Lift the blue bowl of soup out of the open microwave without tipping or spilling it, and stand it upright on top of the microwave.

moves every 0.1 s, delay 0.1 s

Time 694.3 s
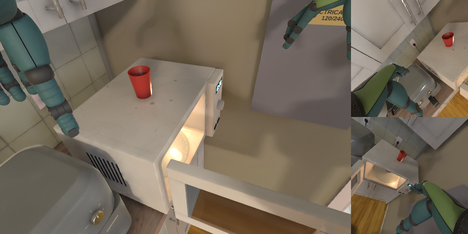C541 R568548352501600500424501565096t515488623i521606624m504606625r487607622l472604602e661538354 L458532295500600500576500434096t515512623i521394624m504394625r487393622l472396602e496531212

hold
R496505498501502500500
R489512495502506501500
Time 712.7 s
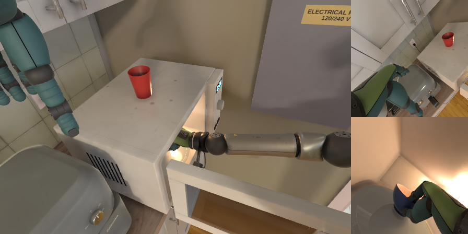C541 R471643376437573527433431529005t516526625i521547625m505546622r487547622l472553610e600614338 L458532296500600500576500434096t515512623i521394624m504394625r487393622l472396602e496531212

hold
hold
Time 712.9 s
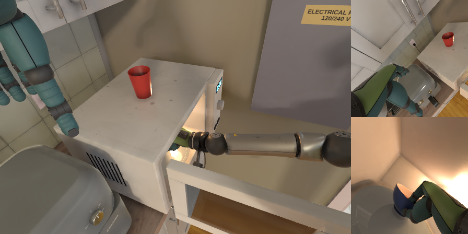C541 R471643376437573527433431529006t516526625i518546624m505547622r487547622l472552609e600614338 L458532296500600500576500434096t515512623i521394624m504394625r487393622l472396602e496531212

R501493499l499499500
R503487498
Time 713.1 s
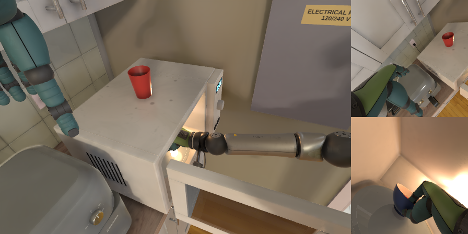C541 R471643376437573527433431529006t515526625i518546624m505547622r487547622l472552609e600614338 L458532296500600500576500434096t515512623i521394624m504394625r487393622l472396602e496531212

R507483497t501530490i502487494
R511480495t502534488i501486493m500499499e517492519
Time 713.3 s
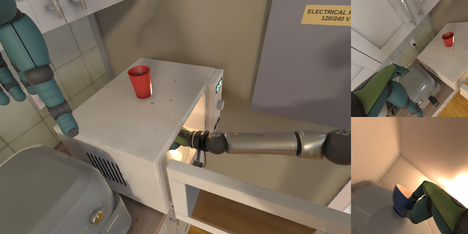C541 R472641375437573527433431529007t515525625i517546624m505547622r487547622l471552609e601612340 L458532296500600500576500434096t515512623i521394624m504394625r487393622l472396602e496531212

R513484494501500502500t502536487i501485493m500498499l500498500e518494517
R511490495t502536486i499483492e515498513
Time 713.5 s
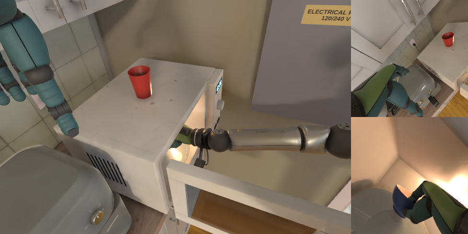C541 R474637374437573527433431529006t516526625i520547624m505547622r487547622l471553610e605610344 L458532296500600500576500434096t515512623i521394624m504394625r487393622l472396602e496531212

R507494496l499497499e509501506
Rl499496499e504502502
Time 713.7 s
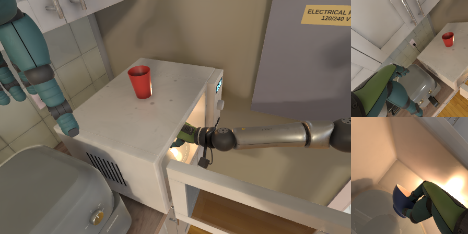C541 R476636373436572527434431529005t516527625i521548625m505545622r487547622l472553610e608609347 L458532296500600500576500434096t515512623i521394624m504394625r487393622l472396602e496531212

hold
hold
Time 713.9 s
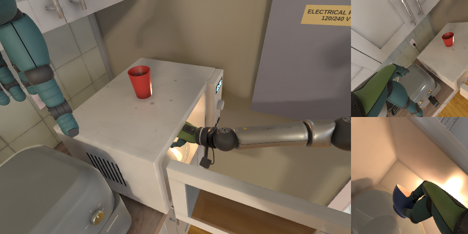C541 R477635373436572527434431529005t517527625i521548625m505545622r487547622l472552610e609609348 L458532296500600500576500434096t515512623i521394624m504394625r487393622l472396602e496531212

hold
hold
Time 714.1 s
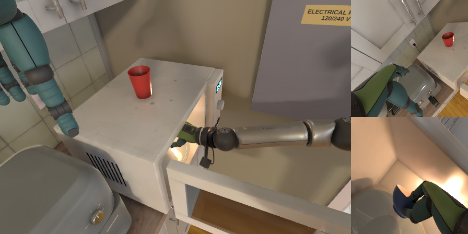C541 R477635373436572527434431529005t517527625i521548625m505545621r487547622l472551610e609609348 L458532296500600500576500434096t515512623i521394624m504394625r487393622l472396602e496531212

hold
R501499500
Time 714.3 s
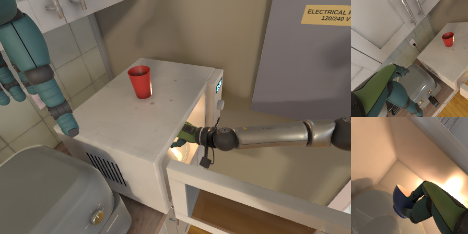C541 R477635373436572527434431529005t517527625i521548625m505545621r487547622l472551610e609609348 L458532296500600500576500434096t515512623i521394624m504394625r487393622l472396602e496531212

hold
hold
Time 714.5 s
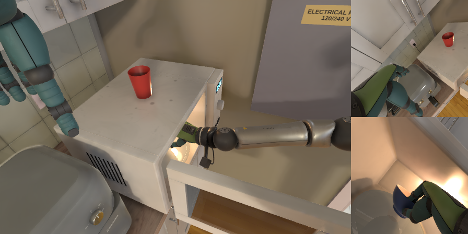C541 R477635373436572527434431529005t517527625i521548625m505545621r487547622l472551610e609609348 L458532296500600500576500434096t515512623i521394624m504394625r487393622l472396602e496531212

R500498499t499536486l500497499
hold
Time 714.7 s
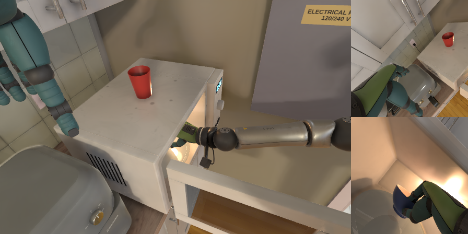C541 R477635373436572527434431529005t517527625i521548625m505545621r487547622l472551610e609610348 L458532296500600500576500434096t515512623i521394624m504394625r487393622l472396602e496531212

hold
hold
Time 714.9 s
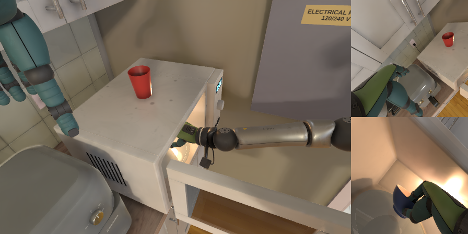C541 R477635373436572527434431529005t517527625i521548625m505545621r487547622l472551610e609610347 L458532296500600500576500434096t515512623i521394624m504394625r487393622l472396602e496531212

hold
Re500505499
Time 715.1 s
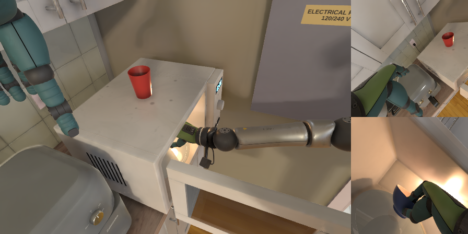C541 R477636373436572527434431529005t517527625i521548625m505545621r487547622l472551610e609610347 L458532296500600500576500434096t515512623i521394624m504394625r487393622l472396602e496531212

Re501513496
Re500521492
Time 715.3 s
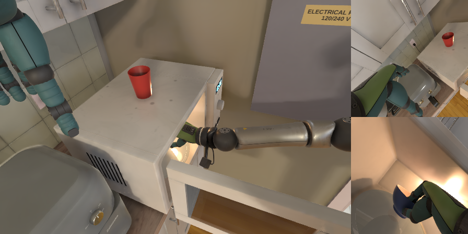C541 R477635373436572527434431529005t517527625i521547625m505545621r487547622l472551610e609610347 L458532296500600500576500434096t515512623i521394624m504394625r487393622l472396602e496531212

Re500523490
Re499522489
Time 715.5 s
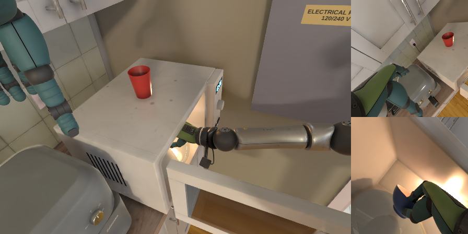C541 R477636373436572527434431529005t517526625i521548625m505545621r487547622l472551610e609614346 L458532296500600500576500434096t515512623i521394624m504394625r487393622l472396602e496531212

Rt498536486i497482491l501497499e498522487
R501498500e497521486
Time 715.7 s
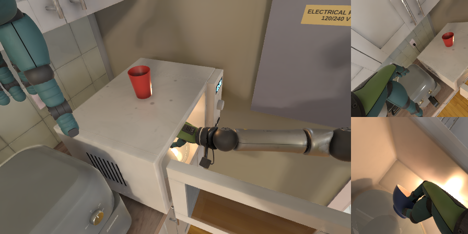C541 R477635373436572527434431529005t517527625i521547625m505545621r487547622l472551610e609618344 L458532296500600500576500434096t515512623i521394624m504394625r487393622l472396602e496531212

Re496520485
Re495518484
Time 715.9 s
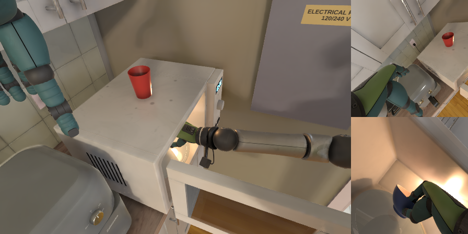C541 R477635373436572527434431529004t517526625i521547625m505545621r487547622l472551610e608622341 L458532296500600500576500434096t515512623i521394624m504394625r487393622l472396602e496531212

hold
hold
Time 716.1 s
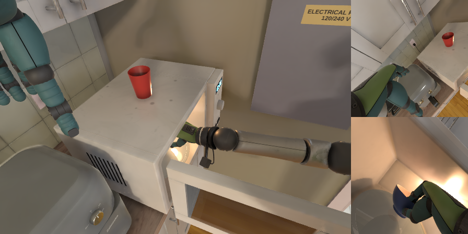C541 R477635373436572527434431529004t517526625i522547625m505545621r487547622l472551610e607626338 L458532296500600500576500434096t515512623i521394624m504394625r487393622l472396602e496531212

R501497500502500502500
hold
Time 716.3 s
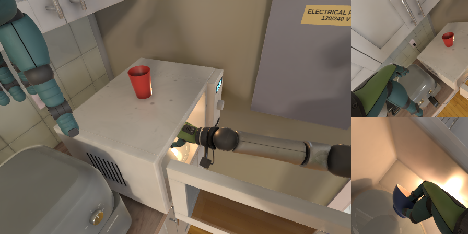C541 R477636373436572527434431529004t516527625i522547625m505545621r487547622l472551610e607626338 L458532296500600500576500434096t515512623i521394624m504394625r487393622l472396602e496531212

hold
R505498498501501501500
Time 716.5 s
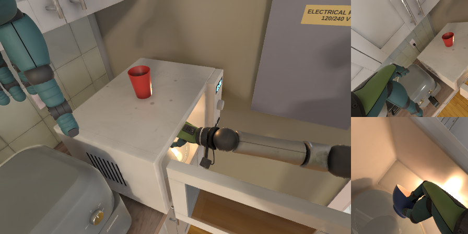C541 R477635373436572527434430529004t517527625i522547625m505545621r487547622l472551610e607627337 L458532296500600500576500434096t515512623i521394624m504394625r487393622l472396602e496531212

R510498496501502500500
R515497495501503500500e514510505
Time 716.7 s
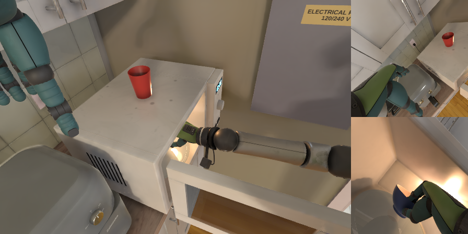C541 R478635373436572528434430529004t516527625i522547625m505545621r487547622l472551610e608628337 L458532296500600500576500434096t515512623i521394624m504394625r487393622l472396602e496531212

R519496494501503501500e518509509
R524496493501504501500e523510511
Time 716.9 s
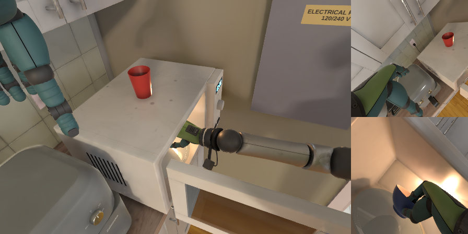C541 R481635372437572529434431530004t517527625i522547625m505545621r487547622l472551610e611630338 L458532296500600500576500434096t515512623i521394624m504394625r487393622l472396602e496531212

R528497491501505501500e526508512
R531496490501506501500e528506514
